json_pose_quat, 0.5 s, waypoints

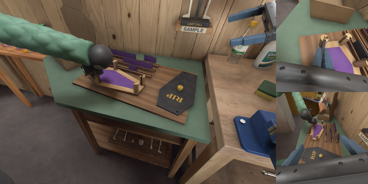R 614 -186 260, 20 90 -38, 96 -9 28, 110. L 636 359 17, 46 58 -68, 78 -62 0, 6. Camera 141 16 399, 71 15 -69, 20 -98 0
{"right": {"position": [0.614, -0.186, 0.260], "rotation": [0.278, -0.560, -0.615, -0.480], "gripper": 0.110}, "left": {"position": [0.636, 0.359, 0.017], "rotation": [0.175, -0.825, -0.398, -0.361], "gripper": 0.006}}

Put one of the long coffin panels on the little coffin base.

{"right": {"rotation": [0.277, -0.560, -0.615, -0.480]}, "left": {"gripper": 0.023}}
